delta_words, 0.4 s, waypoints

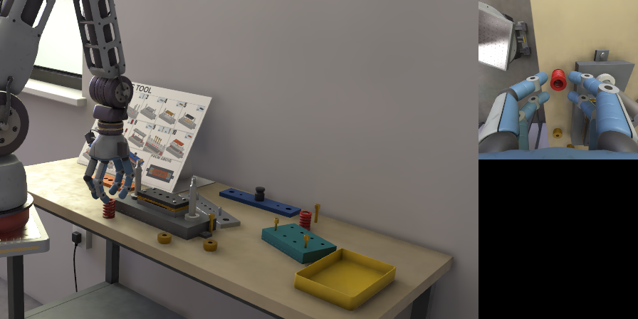R -282 448 1320, 0 100 0, 62 0 78, 31, tips 18 -24 147, 18 24 146, -18 23 147, -18 -24 147. Camera 1308, 2 25 97, 100 -8 0

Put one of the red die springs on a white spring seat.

R right 1 down 6 tipaway 0 close 7t500504500i500496500m500496500r500504500
